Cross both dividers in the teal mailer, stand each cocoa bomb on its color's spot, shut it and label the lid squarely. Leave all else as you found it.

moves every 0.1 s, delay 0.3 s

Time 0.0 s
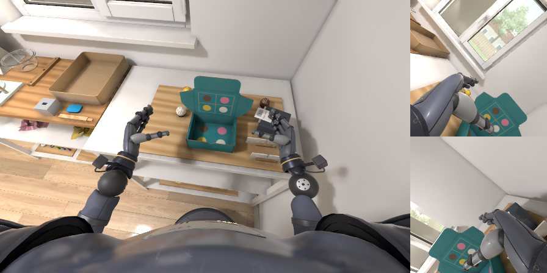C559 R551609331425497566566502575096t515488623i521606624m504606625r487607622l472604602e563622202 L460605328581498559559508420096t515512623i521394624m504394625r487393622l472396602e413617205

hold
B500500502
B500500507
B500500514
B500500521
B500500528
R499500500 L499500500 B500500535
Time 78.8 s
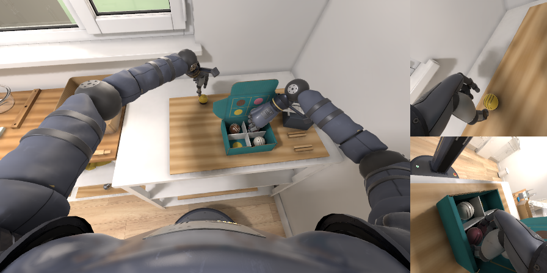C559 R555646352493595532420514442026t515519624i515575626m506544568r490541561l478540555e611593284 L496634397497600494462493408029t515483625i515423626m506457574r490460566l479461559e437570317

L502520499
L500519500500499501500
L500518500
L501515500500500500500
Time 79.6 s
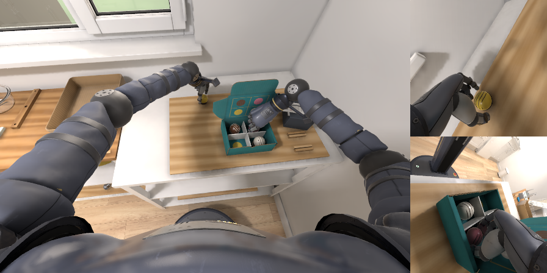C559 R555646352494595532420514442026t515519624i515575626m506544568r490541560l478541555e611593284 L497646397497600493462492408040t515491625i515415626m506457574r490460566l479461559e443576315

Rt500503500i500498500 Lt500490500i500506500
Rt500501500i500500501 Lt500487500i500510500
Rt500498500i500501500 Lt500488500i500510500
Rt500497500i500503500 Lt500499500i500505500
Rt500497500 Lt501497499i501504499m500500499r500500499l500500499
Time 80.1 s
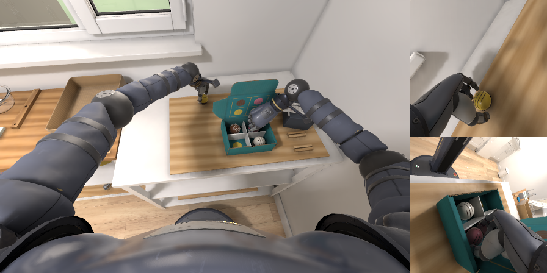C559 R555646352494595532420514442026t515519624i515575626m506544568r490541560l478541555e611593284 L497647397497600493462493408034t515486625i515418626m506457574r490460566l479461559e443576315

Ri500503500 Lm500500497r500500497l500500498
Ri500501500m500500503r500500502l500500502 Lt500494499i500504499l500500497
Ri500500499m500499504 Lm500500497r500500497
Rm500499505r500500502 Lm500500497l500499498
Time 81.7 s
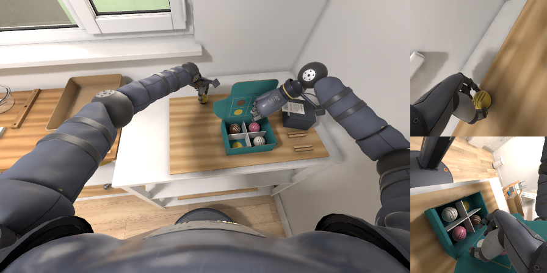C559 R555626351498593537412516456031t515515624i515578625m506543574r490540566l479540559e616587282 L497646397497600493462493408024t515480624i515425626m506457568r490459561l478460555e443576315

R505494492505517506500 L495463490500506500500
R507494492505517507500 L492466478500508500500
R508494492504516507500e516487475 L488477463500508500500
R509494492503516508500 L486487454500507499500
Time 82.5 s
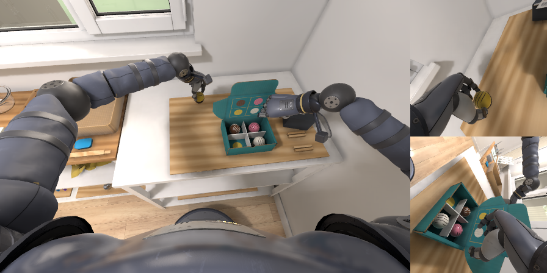C559 R561620346506587549400502507031t515515624i515579625m506543574r490540566l478539560e630581262 L492629380497600495450494414024t515480624i515425626m506457568r490459561l478460555e420568314

R515502498499517507500 L503494449500505499500
R516502498498517507500 L510494450499505499500e488499493
R516503499497517507500 L519493453500505499500e499500499
R518504500497517506500 L529493459500505500500e512501507
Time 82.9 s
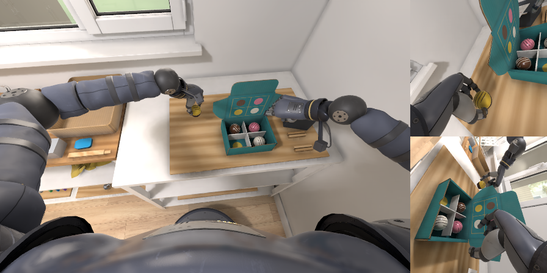C559 R567619344508588547406491533031t515515624i515579625m506543574r490540566l478539560e634575254 L489626358498600497443496418024t515480624i515425626m506457568r490459561l478460555e404567307

R519505500496517506500 L538493465500505501500
R520505500496517506500 L544493474500505501500
R521505500496517506500 L548494482499505501500
R522505500496517506500 L550497489499505501500
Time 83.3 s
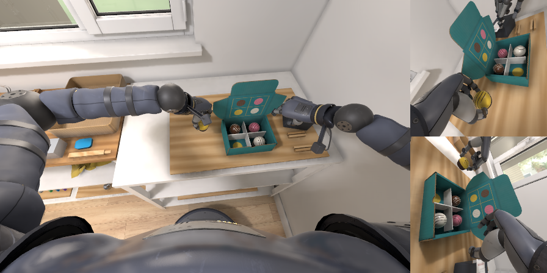C559 R574621344510591541418484555031t515515624i515579625m506543574r490540566l478539560e637571249 L499623339499600497438497422024t515480624i515425626m506457568r490459561l478460555e403568306

R522504500496518506500 L551500493499504501500t501496499i500504499e549502514
R522504499496518506500 L547508496499504501500e547502510
R523504498496517506500 L539519499498505501500
R522504499496515505500 L526526500499505501500
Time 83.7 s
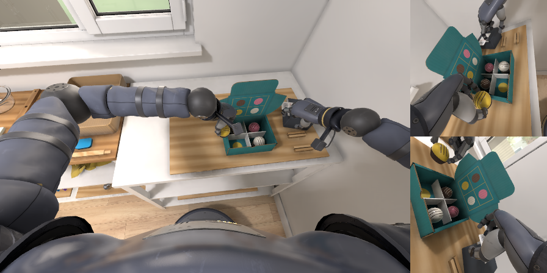C559 R583623343511594532437482575031t515515624i515579625m506543574r490540566l478539560e638567246 L520621332497600497432495427024t515480624i515425626m506457568r490459561l478460555e421570313

R517504499497512504500e500501494 L511527500
R511502499498508502500e499504496 L501520501
Re500502497 L498510500
R500499500500501500500
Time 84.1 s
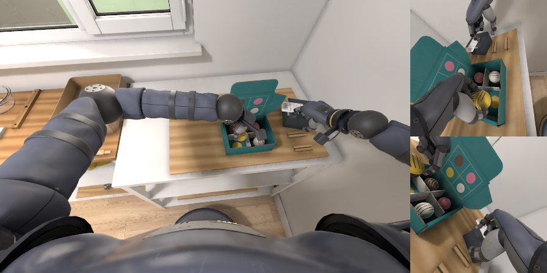C559 R593625343509597524458482589031t515515624i515579625m506543574r490540566l478539560e638564243 L534630331494600495428492431024t516480624i515425625m506457568r490459561l478460555e437573316

hold
hold
L500507501
L499514501
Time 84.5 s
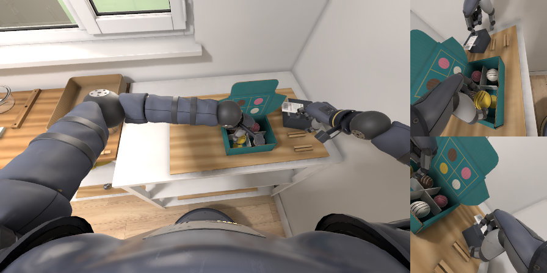C559 R595625342509597522463482591031t515515624i515579625m506543574r490540566l478539560e638565242 L535634331495600495428493431024t516480624i515425625m506457568r490459561l478460555e438576315

L499517500
L499517500
L500517500
L500515500
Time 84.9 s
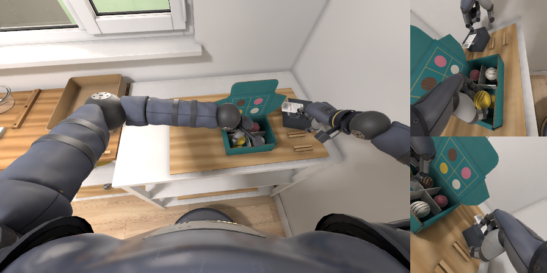C559 R595625342509597522463483591031t515515624i515579625m506543574r490540566l478539560e638565242 L534637331495600495428493431024t516480624i515425625m506457568r490459561l478460555e438577314

L500512500
L500508500
L499504500
hold
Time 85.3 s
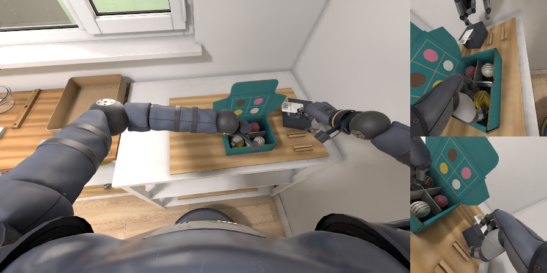C559 R595625342509597522463483591031t515515624i515579625m506543574r490540566l478539560e638565242 L534644331495600495428493431024t516480624i515425625m506457568r490459561l478460555e439581313

hold
hold
R494494502501505498500t500505500i500495500 L500500500499500500500t500498500i500502500
R488488504503509496500 Lt499500500i500501500
R482482507505513494500t500505500 Lt500502500i500498500
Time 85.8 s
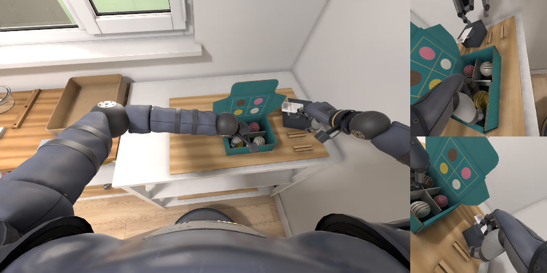C559 R595625342509597522463483591031t515515624i515579625m506543574r490540566l478539560e638565242 L534646331495600495428493431024t516480624i515425625m506457568r490459561l478460555e439583312

R478477508507515493500t500501500i500499500 L500497500t500503500i500497500
R474471510507515493500t501504500i501496500m500500498r500500499l501500498 L500487500i500497500
R472466510506514495500t500502500i500497500m500501500r500500501l501500500 L500475500t500503500m500500502r500500501l500500501e498483507
R472460507503507500500t500504500i500497500r500500499l500500499 L499468501m500500504r500500502l500500502e498480508
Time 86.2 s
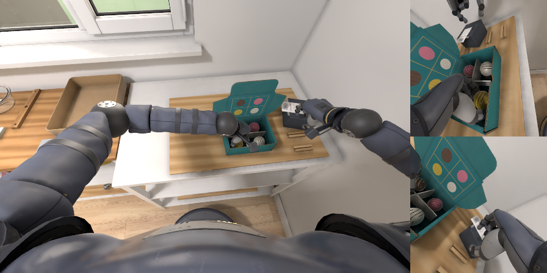C559 R591621344517595525473481594024t515520625i515574625m506543574r490540566l478539560e634577243 L534646332495600494428492431026t515481624i515424625m506457568r490459561l478460555e439583312

R474458504499499505500t500501500i500501500m500500501r500500501l500500501 L499467500501502500500t500502500m500500504
R477459503496493509500i499500500 L499470499503508500500m500500503r500500502l500500502
R478460504495492512500t500499500 L498474500504514499500m500500502r500500502
R474462507497499513500i500499500 L496476501505517499500r500500502
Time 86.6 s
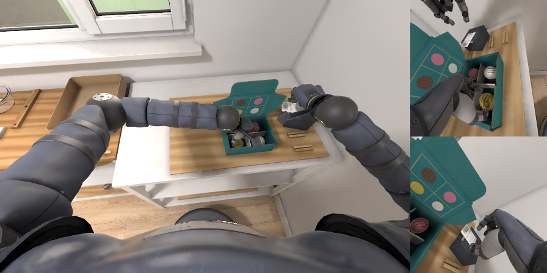C559 R579606348527592529489473596020t515522625i515571625m506544574r490540566l479539559e624593257 L534637332495600495428493431030t515484624i515421625m506457570r490459562l478460556e438577314

R469466512499507513500 L493478502505518499500l501500501
R465476516499508514500 L490479503505518498500r500501501
R465486518498504515500 L489480504506518498500r500501501l501501501
R471497515497497514500 L489481504506519498500
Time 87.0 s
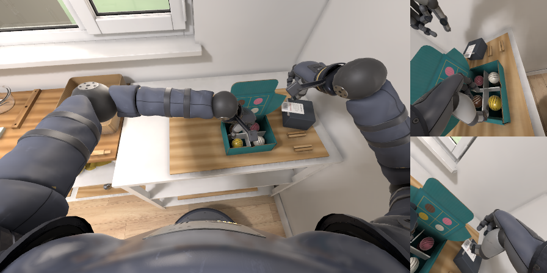C559 R568589350510596525487476596020t515523625i515572625m506543574r490540566l479539560e619592272 L533625332495600501417497445031t515485624i515421625m506457574r490459564l478460558e434570317

R479506511498492513500 L489482503505519498500e481482499
R486509508498490511500 L489484504506518498500
R491508505499492508500 L488486504506518498500
R495504503500495505500 L487489505506518497500
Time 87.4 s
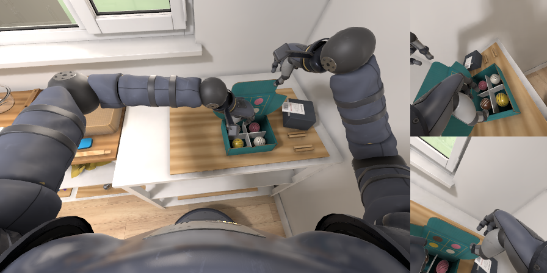C559 R554582356491597521496478598020t515522625i515571625m506543574r490540566l479539560e607595286 L529617333500599511405503470031t515485624i515421625m506457574r490460566l479461559e427564316

L487489506506518497500
R500500500500500500500 L487490506506518497500
L488491506506518497500
L489495505506516497500
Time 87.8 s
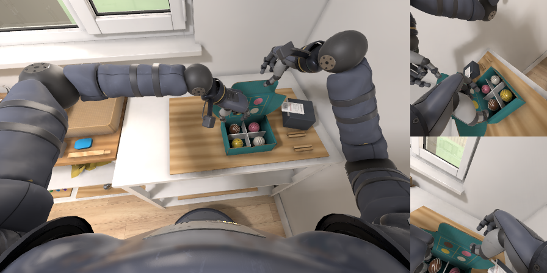C559 R548585359477596517488479597020t515522625i515571625m506543574r490540566l479539560e605598285 L524610336507598519400508497031t515485624i515421625m506457574r490460566l479461559e418558315

R500499500 L490496504505513497500
L492497504504509498500
L494497503503507499500
hold
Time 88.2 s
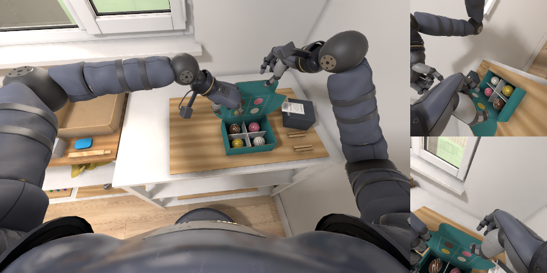C559 R548586359477596517488479597020t515522625i515571625m506543574r490540566l479539560e605598285 L519606338517595525403512523031t515485624i515421625m506457574r490460566l479461559e412559313

hold
hold
L500500500
R499501500t500505500i500497500 L499500500501501499500t500496500i500504500
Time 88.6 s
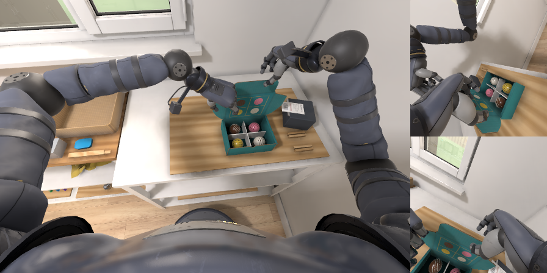C559 R548585359477596517488479597020t515522625i515571625m506543574r490540566l479539560e605598285 L517605340522594527407512534031t515485624i515421625m506457574r490460566l479461559e410561311

R499504500i500496500 L496499502502504498500t500495500i500505500
R498506500t500506500i500496500 L492497505504508498500i500505500
R498508500t500505500i500496500 L489496507506512497500t500496500i500505500
R497508500t500505500i500496500 L487496508507515495500t500499500i500502500
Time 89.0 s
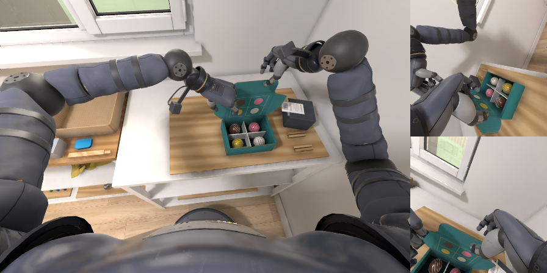C559 R548585359477596517488479597019t515523625i515571625m506543574r490540566l479539560e605598285 L517605340523594527407512535030t515485624i515422625m506457574r490460566l479461559e410561311

R497508500t500504500i500496500 L487497507507516495500t500492499i501508499m500500499r500500499l500500499
R498508500t500505500i500495500 L488498507507516496500t500499500i500502500m500500501r500500501l500500501
R498508500t500505500i500495500 L489499507507515496500t500492499i501509498m500500499r500500499l500500499e498507497
R499507500t500505500i500495500 L490500507508515496500t500502501i500497501m500500501r500500501l500500501e499505498
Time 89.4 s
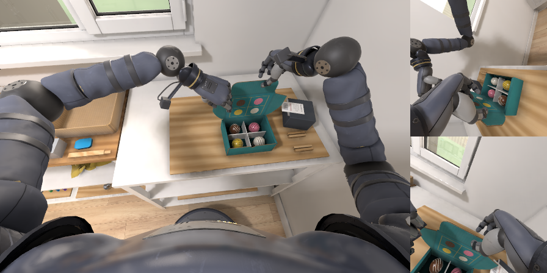C559 R547589359477596517488479597009t515530625i515566625m506543574r490540566l479539560e605600283 L513604342532590530415514551022t515480624i515428625m506457574r490460566l479461559e407565309

Rt500505500i501495500 L489500507508515496500e500504499
Rt500505500i501495500 L489501507508516496500i499495501
Rt500505500i501495500 L490502508508516496500
Rt500504500i500495500 L491503508507515496500
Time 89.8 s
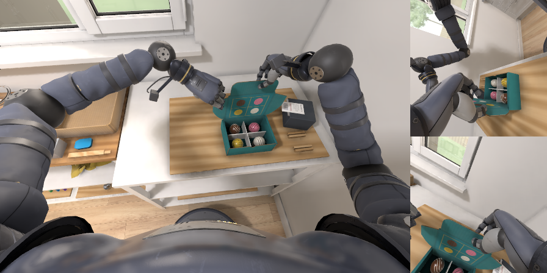C559 R546592359477596517488479597001t515536625i516560626m506543574r490540566l479539560e605601282 L509603345545584531430512570014t515474624i516434625m506457573r490460565l478461559e406569308

Rt500505499i500496499 L491503509507515496500
R500501498501500500500t501513495i502489495m500500498r500500498l500500498 L492504508507515496500
R500503493507500501500t502520491i503482491m500500497r500500497 L493504507507513497500
R501503487514500502500t502522490i504479490m500500497r500500497l501500497 L495502506505509498500
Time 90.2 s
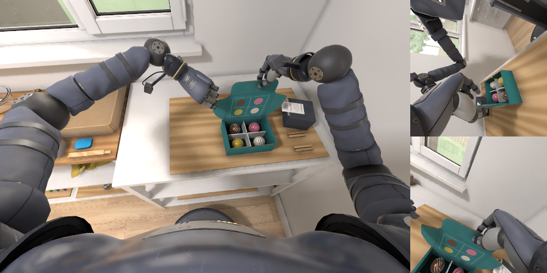C559 R546592359477596517488479597000t515540625i516556626m506543574r490540566l479539560e605601282 L505603349557577528448507585020t515478625i515429626m506457574r490460566l478461560e408571308

R502503484517500502500t502520491m500500497r500500497 L498500503503505499500
R502504483517500502500t502519492i504478490m500500497r500500497l501501498
R501504485517500502500i504479491m500500497r500500497l501500498
R501504486518500502500m500500497r500500497l500500498
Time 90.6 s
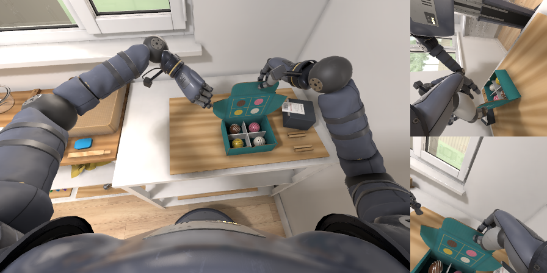C559 R547593357475593527488469594000t515543624i516555625m506543571r490540564l479540558e607604275 L502605351565572523466501594020t515478625i515429626m506457574r490460566l478461560e411573308

R501505487518499502500
R501505487518500502500i504478490m500500497r500501497l500500498
R501505488518500502500
R500506490518500502500m500500497r500501498l500501498
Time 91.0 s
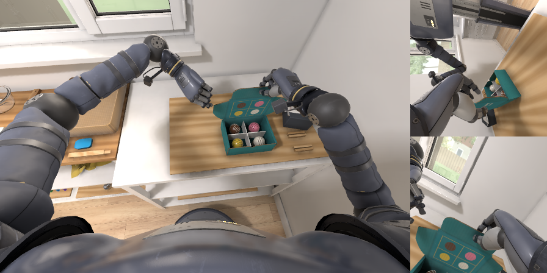C559 R547593351473582550490446584000t515543624i516556626m506544568r490540560l479540555e609611256 L502604352566572523467500594020t515478625i515429626m506457574r490460566l478461560e411573309

R501506491518500502500
R501507492518500502500
R501507493518500502500m500501499r500501499l500501499
R501508494518500502500
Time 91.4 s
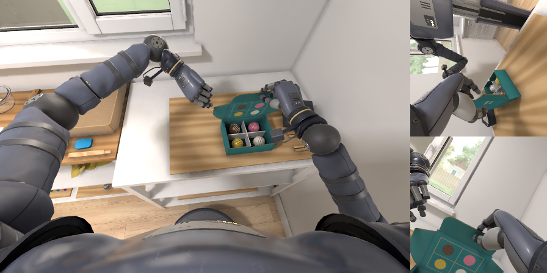C559 R548595347470566569491426567000t516543624i517556626m506544564r490541558l478540553e604616237 L502604352566572523467500594020t515478625i515429626m506457574r490460566l478461560e411573309

R500510495518500503500 L500500500
R500511496518500502500t501518492r499501499
R500513496518500502500
R500516497518500502500
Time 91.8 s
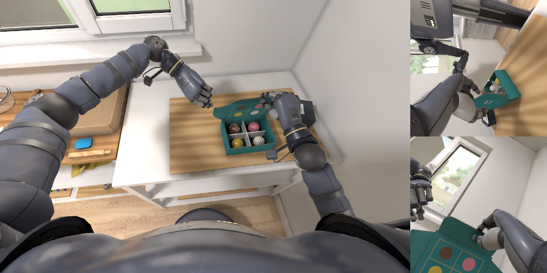C559 R548596344468545583494411546000t516543624i517556626m506545563r490542556l478542551e594620223 L502604352566572523467500594020t515478625i515429626m506457574r490460566l478461560e411573309

R500519498517500502500
R500522500515501502500
R499524504512501502500
R499523506508500501500
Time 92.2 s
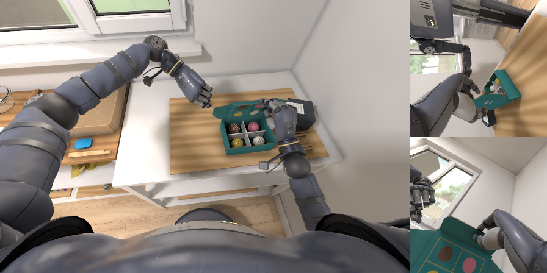C559 R548600342467520592497402520000t516544623i517556626m506545563r490542556l478542551e583623218 L502604352566572523467500594020t515478625i515429626m506457574r490460566l478461560e411573309

R499515505504500500500
hold
hold
R500503502
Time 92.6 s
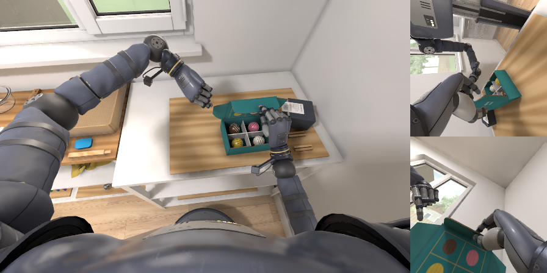C559 R548607342467501594500400501000t515544624i517556626m506545563r490542556l478542551e576626221 L502604352566572523467500594020t515478625i515429626m506457574r490460566l478461560e411573309

R500500500500500500500
hold
hold
hold
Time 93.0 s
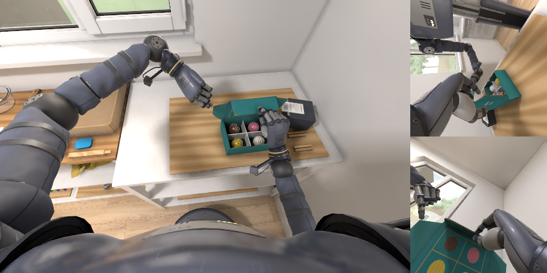C559 R548608343467499594500400499000t515543624i517556626m506545563r490542556l478542551e575627221 L502604352566572523467500594020t515478625i515429626m506457574r490460566l478461560e411573309

Rt502516494i502481492r500501500
Rt501507498i501492497
Rt499500500i498500500r500499500
R499502502t497499499i495502500r500499500
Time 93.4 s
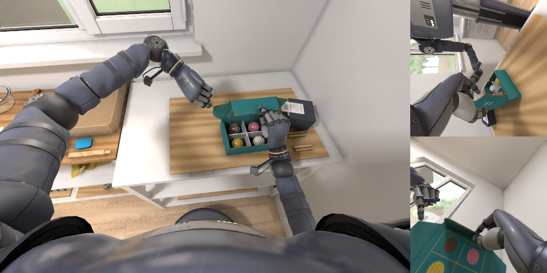C559 R548607342467498594501400499000t515543624i518555625m506545563r490542556l478542551e575627221 L502604352566572523467500594020t515478625i515429626m506457574r490460566l478461560e411573309

Rt498497500i499502500
Rt499495500i499502499
Rt499487500i498508498m500499504r500500503l501498502
Rt500483500i498514498m500498507r500499503l501498503
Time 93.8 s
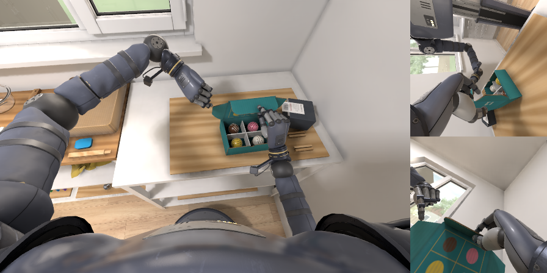C559 R548608342467499594500400499000t516542624i518559627m506545563r490542556l478542551e575627221 L502604352566572523467500594020t515478625i515429626m506457574r490460566l478461560e412573309

Ri497513498m500499508r500499507l501498506
Ri497508498m500500506
Rt500497500m500501504
R502498495499500500500i499499500m500500503r500500502l500500502
